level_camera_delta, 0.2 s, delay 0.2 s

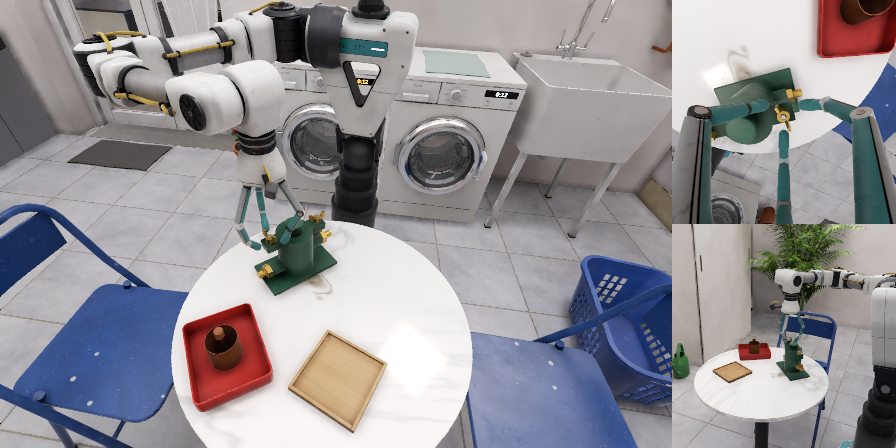R -118 464 490, -1 100 0, -99 -1 15, 46, tips 0 -30 199, 25 15 200, -25 14 199. Camera 594, 3 65 76, 100 -4 0

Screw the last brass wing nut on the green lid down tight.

R500500500500500500472t500515500i487493500m512493500
